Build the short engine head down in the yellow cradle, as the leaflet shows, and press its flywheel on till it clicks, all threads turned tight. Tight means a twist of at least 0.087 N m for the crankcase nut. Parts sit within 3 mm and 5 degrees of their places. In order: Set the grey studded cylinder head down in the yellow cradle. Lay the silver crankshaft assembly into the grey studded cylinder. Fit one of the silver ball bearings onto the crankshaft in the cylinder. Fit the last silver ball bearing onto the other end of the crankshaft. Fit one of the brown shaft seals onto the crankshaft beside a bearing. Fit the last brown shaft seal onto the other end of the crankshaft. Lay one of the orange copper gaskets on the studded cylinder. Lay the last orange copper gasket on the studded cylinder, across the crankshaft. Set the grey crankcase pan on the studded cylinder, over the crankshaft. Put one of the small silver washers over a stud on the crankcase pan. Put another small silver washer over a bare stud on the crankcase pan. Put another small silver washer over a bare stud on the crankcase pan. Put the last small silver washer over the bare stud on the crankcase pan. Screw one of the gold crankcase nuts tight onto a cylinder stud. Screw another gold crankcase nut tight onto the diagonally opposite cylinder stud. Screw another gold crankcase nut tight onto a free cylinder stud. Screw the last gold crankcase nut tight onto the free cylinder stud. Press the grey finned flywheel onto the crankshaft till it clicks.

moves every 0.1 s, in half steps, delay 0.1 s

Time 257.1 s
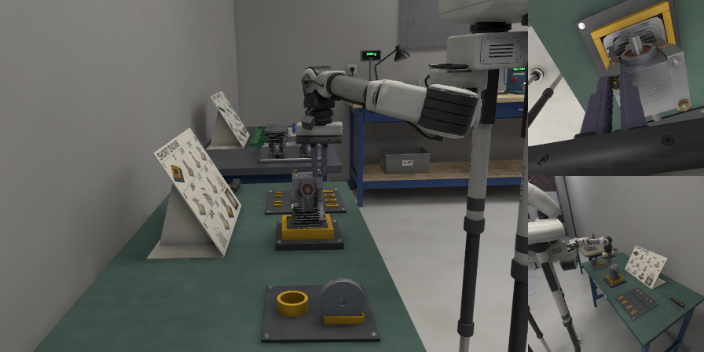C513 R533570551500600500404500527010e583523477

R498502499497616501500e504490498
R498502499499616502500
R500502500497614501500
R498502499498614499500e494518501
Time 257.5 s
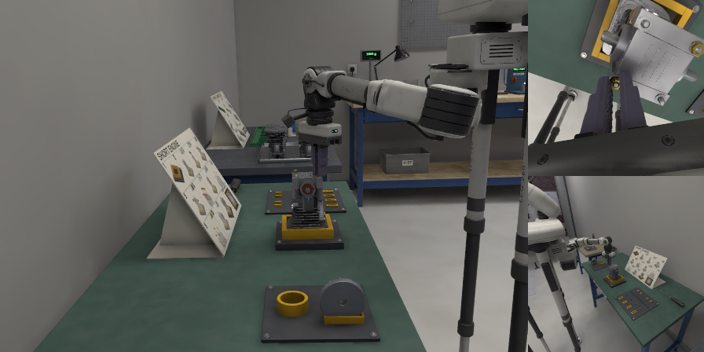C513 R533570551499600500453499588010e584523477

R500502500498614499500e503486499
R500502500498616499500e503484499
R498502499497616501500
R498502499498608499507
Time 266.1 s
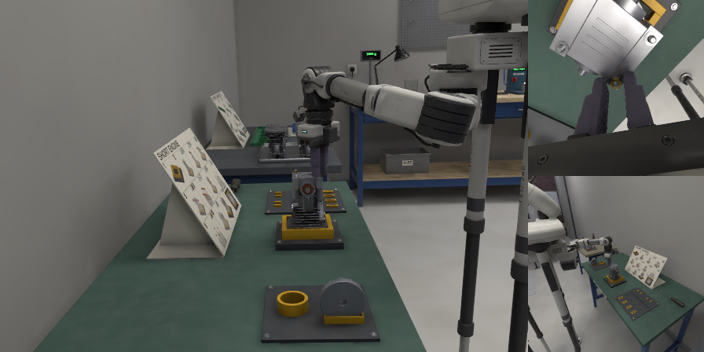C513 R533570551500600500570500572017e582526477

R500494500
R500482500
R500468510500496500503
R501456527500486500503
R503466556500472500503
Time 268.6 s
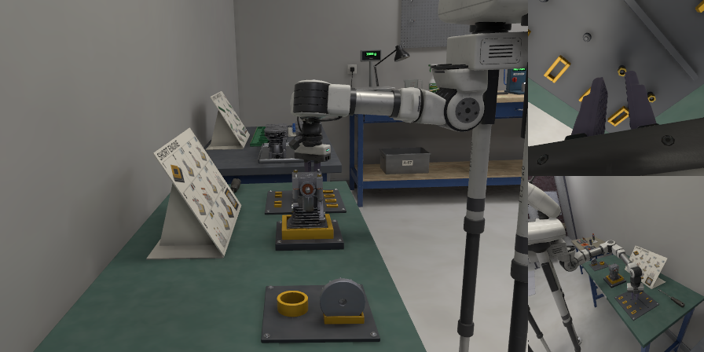C513 R537602646500600499416500554020e529524559

R499512502502500501500
hold
hold
hold
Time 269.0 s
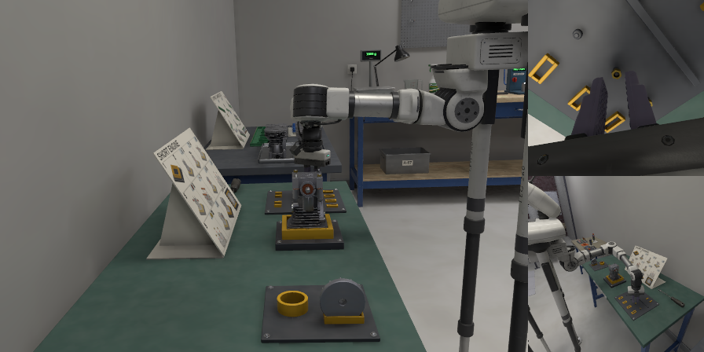C513 R536605647499600500416500554020e529525560

R498510499501500498497
R498522499
R498528499
R500522500
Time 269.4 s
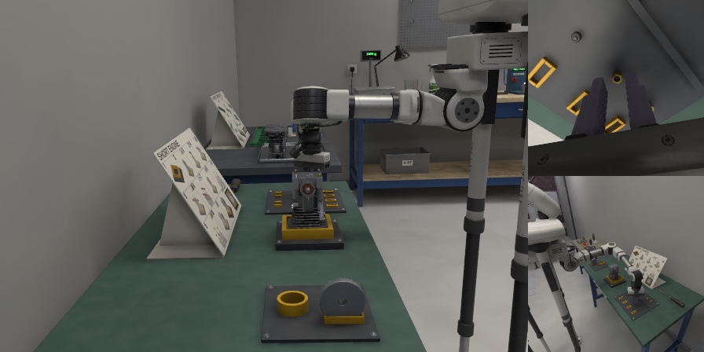C513 R536608647500600500416500554017e529527559

R500514500500498500500
hold
hold
R500498500500500500496
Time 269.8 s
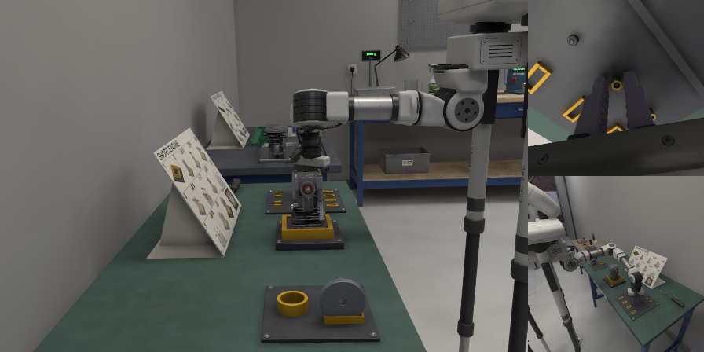C513 R536610647500600500415500553017e529528560

hold
R500500500500500500497
hold
R500500500500502500497
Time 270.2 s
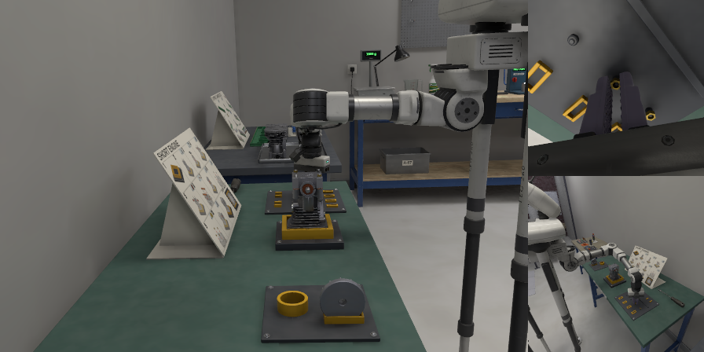C513 R536610647500600500415500553010e529528560

hold
R500500500500500500500
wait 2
R500486500
R499472497500496500500
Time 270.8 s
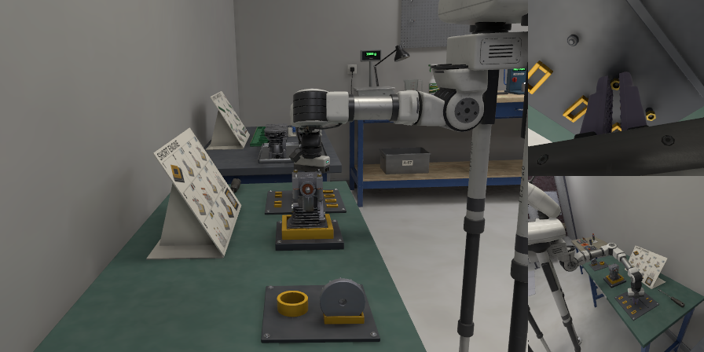C513 R536610647500600500415500553010e529527560

R496454478500474500500
R491444457500450500500
R485444437500426500500
R484452424500412500500
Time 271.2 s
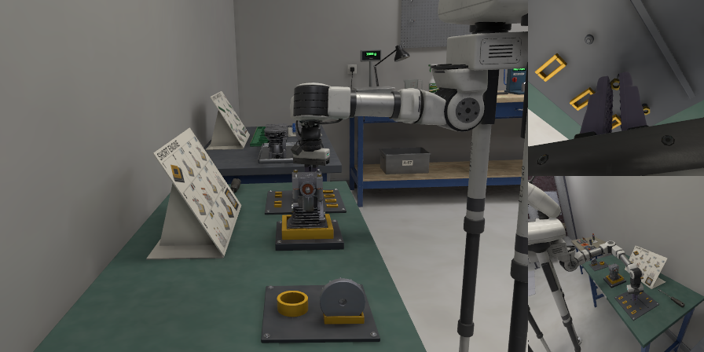C513 R535601643500600500408500538010e529523555

R483458418501406498500
R483458418501404498500
R483456418501404498500
R483458418498404499500
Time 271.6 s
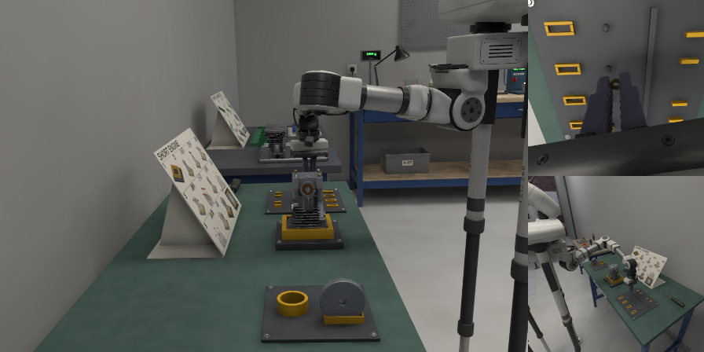C513 R532591625500600501405500467010e534513534

R483458418498404499500
R485458419498404499500
R483456418501404498500
R483456418500404500500e550468430
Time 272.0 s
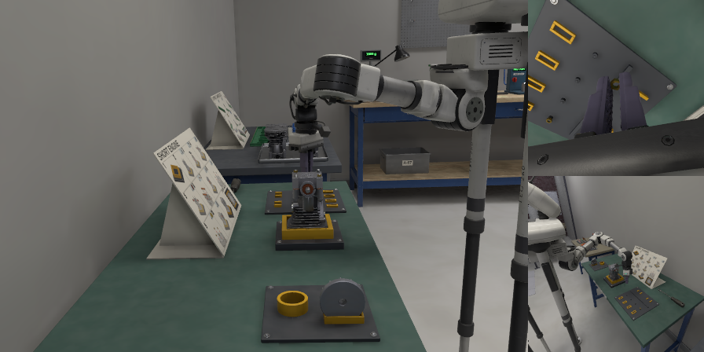C513 R529583610500600500440500420010e541507522

R483458418500404500500e547494428
R485458419498404499500e548496434
R482458420499404497500e550494437
R482458420501404498500e551498443
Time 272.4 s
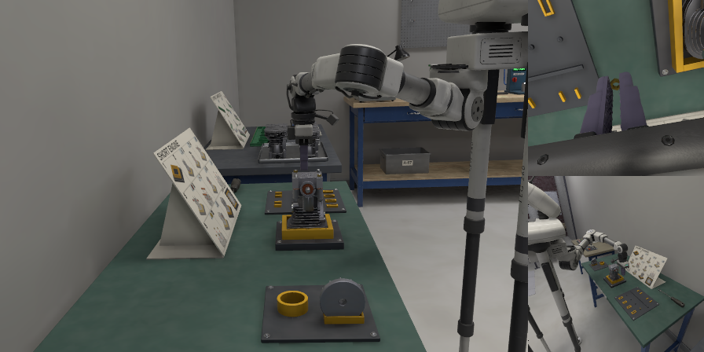C513 R526574594500600501503501400010e551503508

R483458418500404500500e555492445
R484460417498404499500e554496450
R483464418498404499500e552500453
R483472418500404500500e554494460
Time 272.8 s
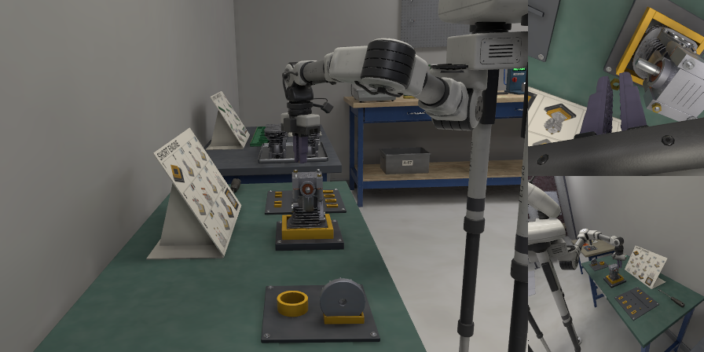C513 R523566577500600501565500424010e562502496

R483476418500404500500e557480466
R484480421500406500500e547502467
R485488427500412500500e540512469
R486502435500422500500e536506476
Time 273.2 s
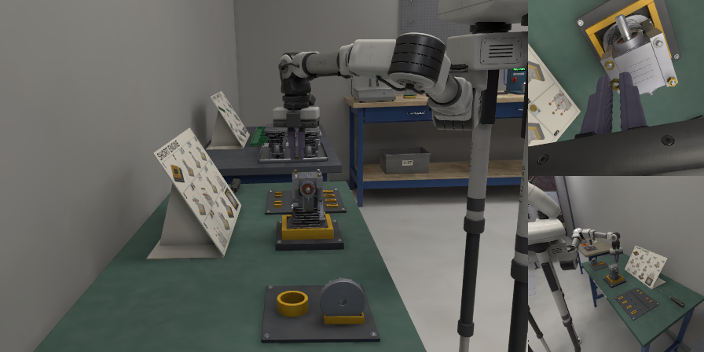C513 R519560561500600501598500481010e573501488

R491516457498450499500
R496524481498478499500
R499520497
R500508500
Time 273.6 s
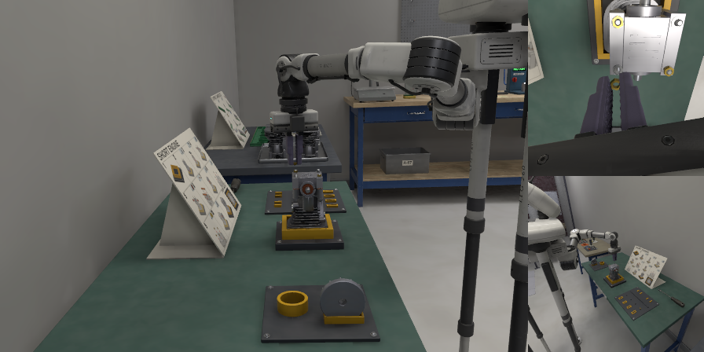C513 R517563552500600500598500519010e578502485

hold
hold
R500504500500496500500
R500506500500492500500
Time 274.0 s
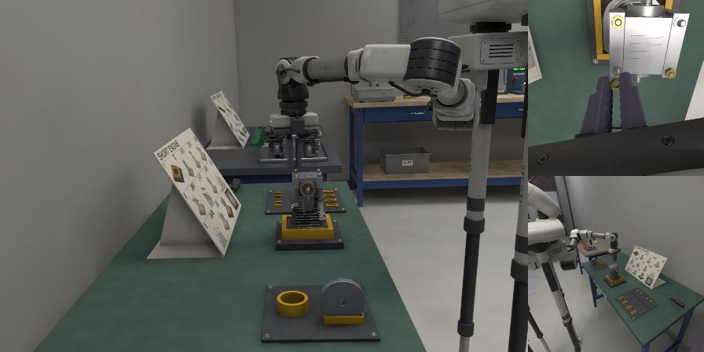C513 R517564552500600500598500519010e578503485

R502510501500486500500
R502514501502480501500
R502514501502478501500
R500512500500482500500
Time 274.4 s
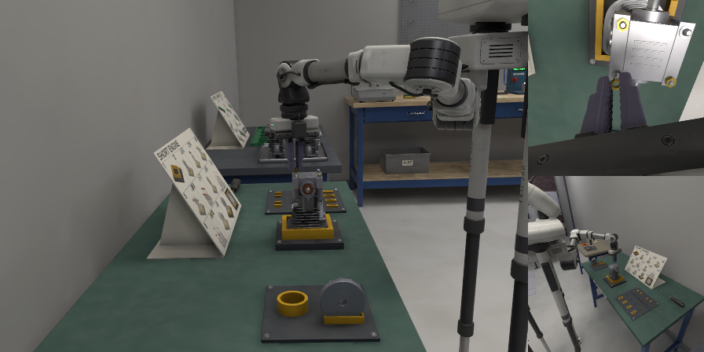C513 R518566552500600500595500530010e578503485

R500510500500488500500
R500512500
R500510500
R500508500
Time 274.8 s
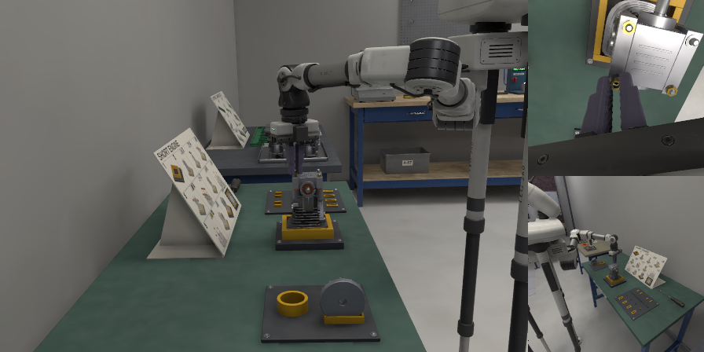C513 R518568552500600501593500537010e578503485

R500506500
hold
hold
R500504500500546500500
R500504500497590501500
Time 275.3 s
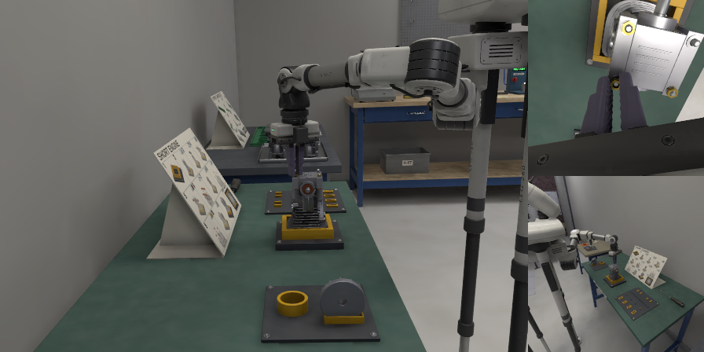C513 R518569552500600501593500537010e578503485

R500504500497616501500e491540492
R500504500499618502500
R500504500500620500500
R500504500498620499500
